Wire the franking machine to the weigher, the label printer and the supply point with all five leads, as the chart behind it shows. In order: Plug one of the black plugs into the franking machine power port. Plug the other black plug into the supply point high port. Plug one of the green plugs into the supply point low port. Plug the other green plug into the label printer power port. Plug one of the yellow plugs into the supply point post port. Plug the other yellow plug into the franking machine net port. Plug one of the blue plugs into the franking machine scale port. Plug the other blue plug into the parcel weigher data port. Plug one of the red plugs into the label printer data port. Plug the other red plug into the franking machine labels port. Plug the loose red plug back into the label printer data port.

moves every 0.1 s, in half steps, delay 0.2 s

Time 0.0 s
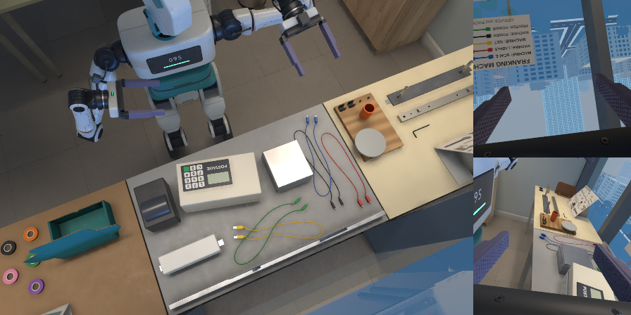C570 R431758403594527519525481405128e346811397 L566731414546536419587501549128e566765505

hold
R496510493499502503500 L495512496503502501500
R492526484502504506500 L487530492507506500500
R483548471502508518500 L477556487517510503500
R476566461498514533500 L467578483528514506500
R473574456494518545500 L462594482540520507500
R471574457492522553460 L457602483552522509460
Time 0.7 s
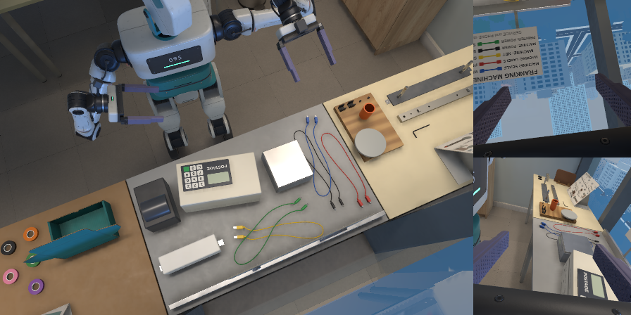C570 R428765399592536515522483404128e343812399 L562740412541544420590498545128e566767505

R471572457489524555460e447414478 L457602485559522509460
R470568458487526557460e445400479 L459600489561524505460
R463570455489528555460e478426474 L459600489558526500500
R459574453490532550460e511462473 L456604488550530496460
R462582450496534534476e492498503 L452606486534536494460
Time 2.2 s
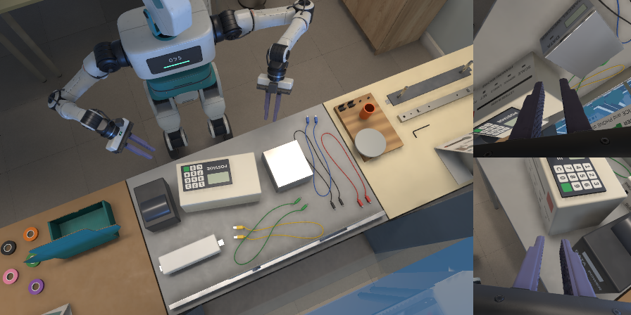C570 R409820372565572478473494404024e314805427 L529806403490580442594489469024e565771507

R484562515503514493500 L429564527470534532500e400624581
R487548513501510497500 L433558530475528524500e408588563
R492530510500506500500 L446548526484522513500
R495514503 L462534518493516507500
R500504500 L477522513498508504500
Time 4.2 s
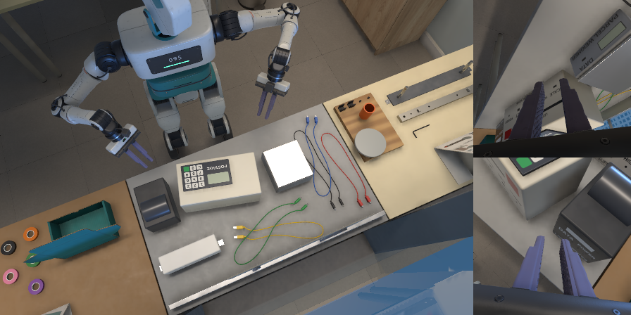C570 R404824363541584465441496419024e318806420 L526823416480584449589493455024e554790522

R418464478503550515500e462424479 L608536529525458476500
R411468499498544511500e441416508 L601532529520462480500
R425476509497534509500e449422517 L586526525517470479500
R445484508497524509500e466442513 L563520519512480482500
R464490507498514508500e481464508 L540514514507486486500
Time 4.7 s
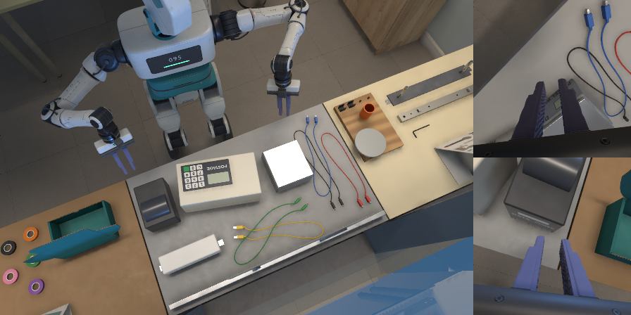C570 R387816355510590458415486450024e319792405 L551832423515594471596479483020e561778515

R482496505501506504500 L521506506503492491500
L507502500502498496500
hold
R500500500500500500500
hold
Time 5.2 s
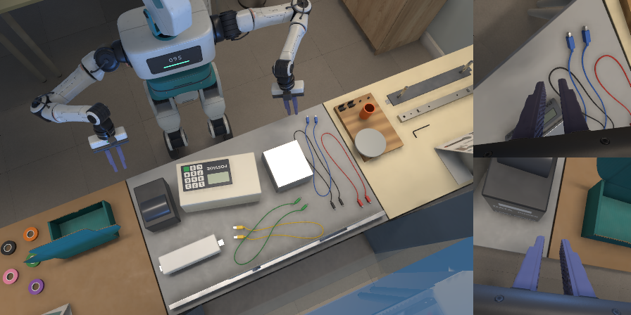C570 R380814356502590456411482458024e313783408 L559834425526594478595471490020e562774513

B503500491
L500500500 B507500475
B512500458
R497500499 L498500497 B515499449
B515499452
B511500464
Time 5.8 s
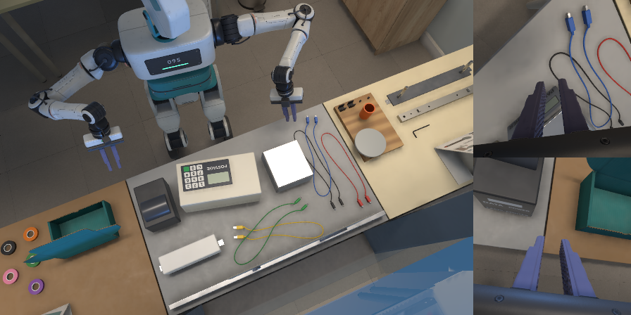C570 R373814357499590456408482465024e310784413 L556834414524594476594471484020e565774501

L501500502 B505500483
R503500501 L503500505
R503500501 L502498503
hold
hold
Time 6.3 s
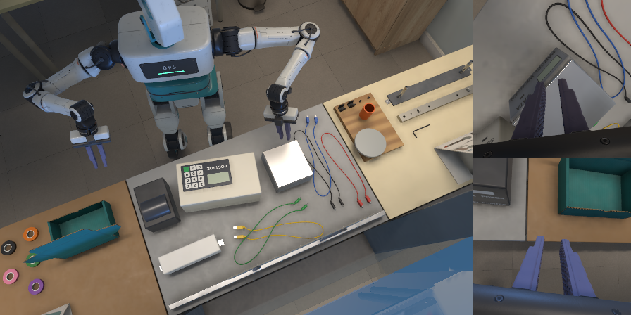C570 R361814359495590457405482475024e304783422 L549834396522594474592471474020e568774481

hold
L510504512501494504500
L524508525502488511500
L537512538505482516500
L547518546508478519500
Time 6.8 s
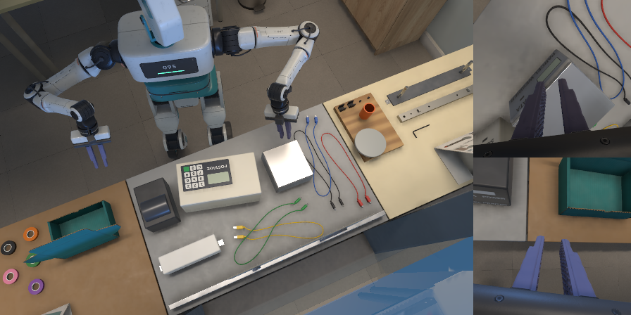C570 R361814359495590457405482475024e304784422 L550834397521594474593472475020e567776483

L551538541509474525500
L549556530510472527500
L536560515509478521500
L518556502505486511500
L508542497501492504500
